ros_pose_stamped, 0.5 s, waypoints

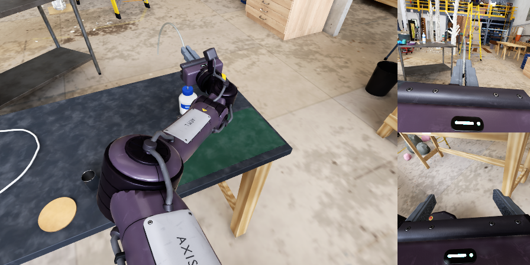R 455 -80 21, -9 90 -43, 98 0 -20, 110. L 740 597 259, 65 75 14, 75 -66 0, 4. Camera 154 328 593, 63 25 -73, 36 -93 -1
right_pose: {position: {x: 0.4548, y: -0.0801, z: 0.0209}, orientation: {x: -0.635, y: -0.557, z: -0.313, w: 0.434}}
right_gripper: {position: 0.1100}
left_pose: {position: {x: 0.7397, y: 0.5970, z: 0.2594}, orientation: {x: -0.595, y: -0.273, z: -0.688, w: 0.312}}
left_gripper: {position: 0.0042}

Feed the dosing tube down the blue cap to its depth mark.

right_pose: {position: {x: 0.4550, y: -0.0800, z: 0.0209}, orientation: {x: -0.635, y: -0.557, z: -0.312, w: 0.434}}
left_pose: {position: {x: 0.7417, y: 0.6017, z: 0.2250}, orientation: {x: -0.606, y: -0.276, z: -0.679, w: 0.309}}
left_gripper: {position: 0.0002}
